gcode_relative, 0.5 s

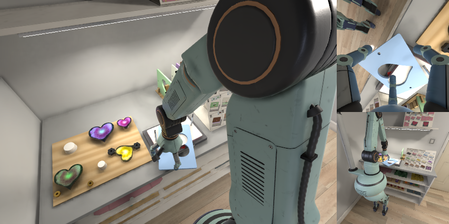R 330 25 959, -1 3 -100, 100 2 -1, 99, tips 0 -58 147, 50 29 147, -49 28 146. Base. Head -27 46. Camera 42 174 1561, 62 -31 -72, -45 -89 0

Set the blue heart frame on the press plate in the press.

G91 G1 X3.5 Y2.9 Z-3.0 A-1.0 B-0.7 C1.2 S99.2
